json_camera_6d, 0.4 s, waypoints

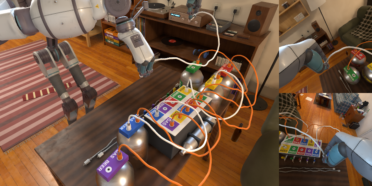R 12 -82 719, 2 56 83, 48 72 -50, 1, tips 20 42 152, 25 71 154, 9 56 78. L 279 -410 987, 5 82 58, -74 41 -52, 1, tips 23 -43 152, 24 -73 154, 9 -56 79. Base. Camera 781, -1 -78 -63
{"right": {"position": [0.012, -0.082, 0.719], "rotation": [0.876, -0.411, 0.253, 0.482, 0.720, -0.499], "gripper": 0.001, "thumb": [0.020, 0.042, 0.152], "index": [0.025, 0.071, 0.154], "middle": [0.009, 0.056, 0.078]}, "left": {"position": [0.279, -0.410, 0.987], "rotation": [0.667, 0.403, -0.627, -0.744, 0.414, -0.525], "gripper": 0.001, "thumb": [0.023, -0.043, 0.152], "index": [0.024, -0.073, 0.154], "middle": [0.009, -0.056, 0.079]}, "base": [0.000, 0.000, 0.000]}

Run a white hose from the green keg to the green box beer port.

{"right": {"position": [0.100, -0.081, 0.753], "rotation": [0.874, -0.470, 0.126, 0.471, 0.752, -0.461], "gripper": 0.000, "thumb": [0.026, 0.071, 0.141], "index": [0.030, 0.042, 0.141], "middle": [0.009, 0.055, 0.079]}, "left": {"position": [0.323, -0.350, 0.942], "rotation": [0.771, 0.244, -0.587, -0.633, 0.393, -0.667], "gripper": 0.000, "thumb": [0.027, -0.072, 0.141], "index": [0.029, -0.045, 0.142], "middle": [0.009, -0.056, 0.079]}, "base": [0.000, 0.000, 0.000]}
